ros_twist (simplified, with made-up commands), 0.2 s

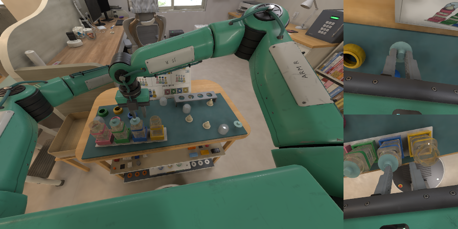R 465 77 902, 1 0 -100, -5 -100 0, 33. L 716 143 771, 0 0 -100, -5 -100 0, 17. Base. Camera 132 -10 1278, 64 -10 -77, -15 -99 0

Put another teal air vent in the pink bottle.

right_twist: {linear: {x: -0.009, y: -0.241, z: -0.038}, angular: {x: 0.00, y: 0.00, z: 0.00}}
right_gripper: {position: 0.033}
left_twist: {linear: {x: 0.000, y: -0.001, z: 0.024}, angular: {x: 0.00, y: 0.00, z: 0.00}}
left_gripper: {position: 0.013}
cmd_vel: {linear: {x: 0.000, y: 0.000}, angular: {z: 0.00}}
